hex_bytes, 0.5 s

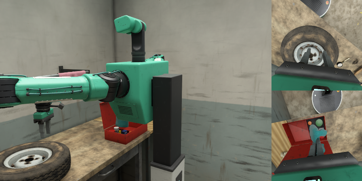R -118 355 1549, -1 100 -1, -53 -1 -85, 3. L -472 401 1040, 0 100 1, -12 1 -99, 44. Base. Camera 656, 0 17 98, 100 2 0

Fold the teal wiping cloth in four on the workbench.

7F04A2879800800800F908037FC7FE8008008009A8800800800
